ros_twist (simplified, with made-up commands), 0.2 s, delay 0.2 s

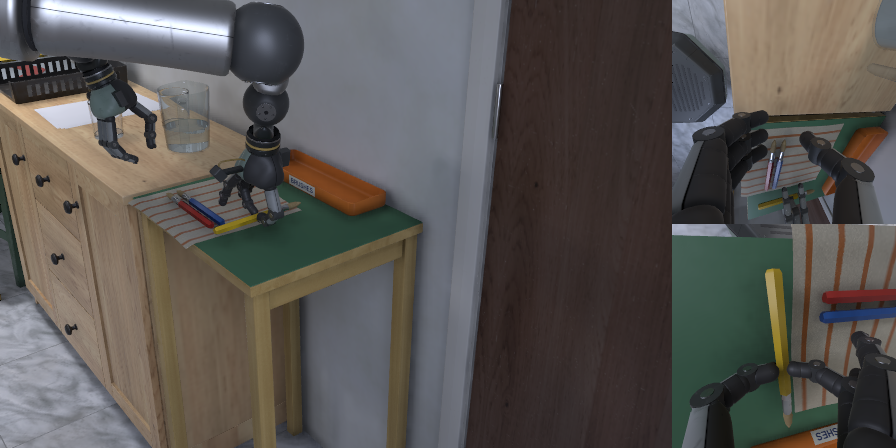R 520 -116 23, 0 20 -98, -5 98 20, 7, tips 0 -14 128, 23 81 144, 0 11 131, -23 85 143. L 434 202 85, 31 -15 -94, 95 9 30, 36, tips 0 27 145, 23 -26 146, 0 -26 146, -23 -26 147. Base. Camera -82 -1157 589, 54 72 -44, 80 -60 0

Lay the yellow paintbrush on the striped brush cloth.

right_twist: {linear: {x: -0.032, y: 0.076, z: 0.037}, angular: {x: -0.03, y: -0.03, z: 0.85}}
right_gripper: {position: 0.000}
right_thumb: {thumb_x: 0.000, thumb_y: 0.000, thumb_z: 0.000}
right_index: {index_x: 0.000, index_y: 0.012, index_z: -0.007}
right_middle: {middle_x: 0.000, middle_y: 0.005, middle_z: 0.005}
right_ring: {ring_x: 0.000, ring_y: 0.006, ring_z: -0.001}
left_twist: {linear: {x: 0.000, y: 0.000, z: 0.000}, angular: {x: 0.00, y: 0.00, z: 0.00}}
left_gripper: {position: 0.036}
left_thumb: {thumb_x: 0.000, thumb_y: 0.000, thumb_z: 0.000}
left_index: {index_x: 0.000, index_y: 0.000, index_z: 0.000}
left_middle: {middle_x: 0.000, middle_y: 0.000, middle_z: 0.000}
left_ring: {ring_x: 0.000, ring_y: 0.000, ring_z: 0.000}
cmd_vel: {linear: {x: 0.000, y: 0.000}, angular: {z: 0.00}}
